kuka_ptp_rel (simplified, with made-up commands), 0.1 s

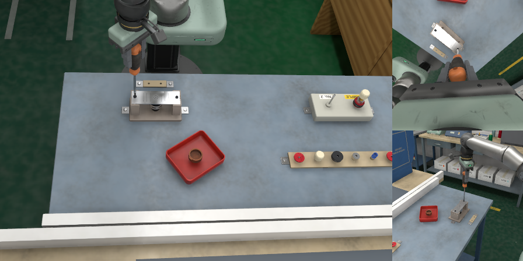R joints -2 22 -23 67 9 92 116, 554 -120 232, 0 0 -100, 70 -71 0, 33. Torso joints 352. Base. Camera 1269 -106 1067, -51 13 -85, 7 99 10

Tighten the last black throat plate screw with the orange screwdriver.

PTP_REL {A1 1.34, A2 -0.04, A3 1.99, A4 -0.21, A5 -0.72, A6 0.08, A7 -11.59}
GRIP(23.0)
